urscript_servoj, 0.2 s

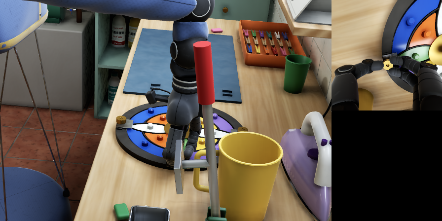R joints 109 61 -117 94 -80 8 41, 748 -549 865, -1 0 -100, 16 99 0, 11, tips 0 -18 158, 15 15 159, -15 16 159. Torso joints 614. Base. Camera 870 -1579 1522, -14 88 -46, 98 19 7
servoj([1.9016, 1.0707, -2.0366, 1.6473, -1.3904, 0.1430, 0.7130])
rq_move(236)
set_thumb([0.000, -0.018, 0.158])
set_index([0.015, 0.015, 0.159])
set_middle([-0.015, 0.016, 0.159])
set_torso([0.614])
set_base([0.000, 0.000, 0.0000])

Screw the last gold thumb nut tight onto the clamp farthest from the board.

servoj([1.8904, 1.0743, -2.0144, 1.6481, -1.4041, 0.1373, 1.1491])
rq_move(255)
set_thumb([0.000, -0.010, 0.154])
set_index([0.015, 0.010, 0.156])
set_middle([-0.015, 0.010, 0.156])
set_torso([0.612])
set_base([0.000, 0.000, 0.0001])
